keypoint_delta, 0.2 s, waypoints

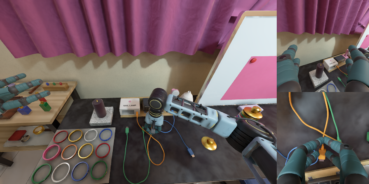R 74 517 294, -1 100 -3, -98 -1 20, 0, tips 19 -1 130, 19 7 132, -19 12 130, -19 -15 129. L -326 197 261, 51 7 86, 85 -16 -49, 112, tips 19 66 131, 19 -66 131, -19 -66 131, -19 66 131. Base. Camera 557, 0 66 75, 100 0 0

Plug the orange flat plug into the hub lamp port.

R514491513501501499500501498t500532474i500452453m500457463r500543466 L500500500500500500500500500 B500500500
